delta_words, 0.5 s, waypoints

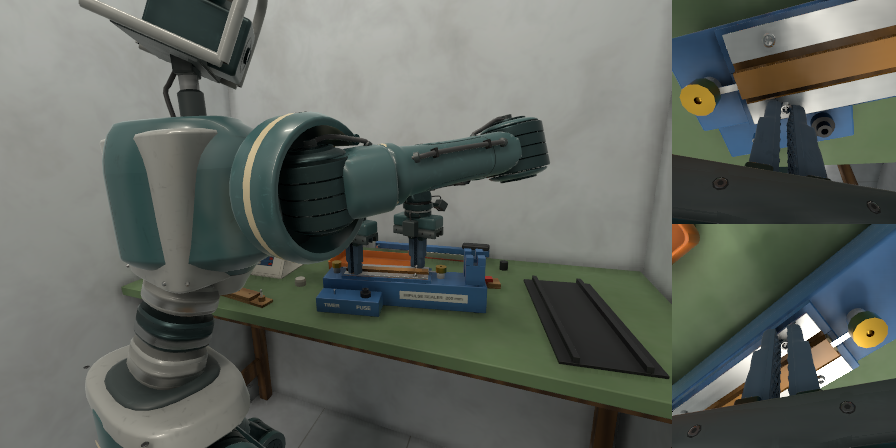R 186 299 808, 0 100 1, 74 1 -68, 8. L 30 299 788, 0 100 0, 74 0 -67, 8. Base. Camera 391, -1 23 97, 100 6 0

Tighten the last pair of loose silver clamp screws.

R right 2 near 3 cw 24 close 2 L left 2 away 2 cw 24 close 2 B500500500
